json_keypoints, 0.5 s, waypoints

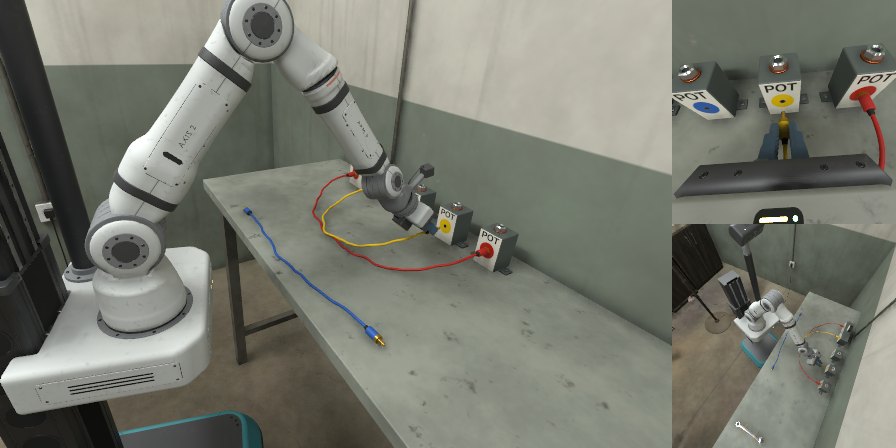R 696 98 55, 71 21 -67, 28 -96 -1, 14. Base. Camera 242 -630 494, 25 85 -47, 97 -26 5
{"arm": {"points": [610.2, 72.0, 134.8, 691.2, 114.0, 55.0, 700.7, 81.5, 54.8]}, "base": [0.0, 0.0, 0.000]}

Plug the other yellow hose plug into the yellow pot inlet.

{"arm": {"points": [616.0, 73.5, 133.8, 698.8, 108.8, 53.9, 704.5, 89.5, 53.7]}, "base": [-0.4, 0.0, 0.000]}
